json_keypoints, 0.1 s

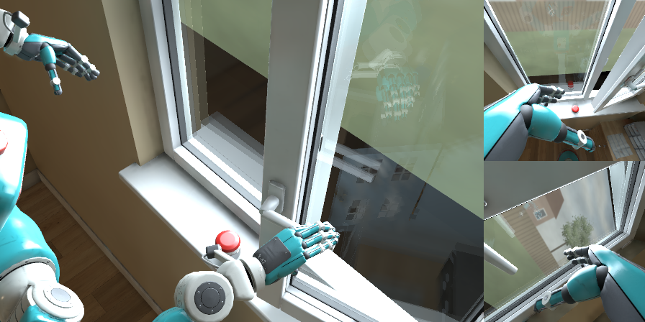R 327 -367 1741, 71 -25 -66, 67 -5 74, 63, tips 10 -8 81, 14 69 82, 3 70 83, -8 70 80, -19 69 68. L 244 42 1829, 5 -74 -67, -92 -30 26, 63, tips 10 8 81, 14 -69 82, 3 -70 83, -8 -70 80, -19 -69 68. Camera 24 -555 2308, 46 48 -75, 73 -69 0
{"right": {"points": [241.1, -336.8, 1820.1, 298.7, -364.7, 1710.4, 354.3, -369.1, 1772.4], "thumb": [9.9, -7.7, 81.3], "index": [13.9, 69.5, 82.1], "middle": [2.6, 69.9, 82.7], "ring": [-8.3, 70.1, 80.3], "little": [-18.5, 68.7, 67.6]}, "left": {"points": [237.8, 130.9, 1909.2, 205.7, 29.8, 1839.4, 282.3, 54.6, 1817.9], "thumb": [9.9, 7.6, 81.3], "index": [13.9, -69.4, 82.1], "middle": [2.6, -69.7, 82.7], "ring": [-8.3, -70.2, 80.2], "little": [-18.6, -68.6, 67.6]}}

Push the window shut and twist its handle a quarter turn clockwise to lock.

{"right": {"points": [243.0, -316.0, 1793.3, 307.5, -333.8, 1685.3, 361.4, -327.5, 1748.6], "thumb": [9.8, -7.6, 81.3], "index": [13.9, 69.4, 82.1], "ring": [-8.3, 70.0, 80.3]}, "left": {"points": [237.5, 131.6, 1909.8, 205.5, 30.3, 1840.0, 282.2, 55.2, 1818.6]}}
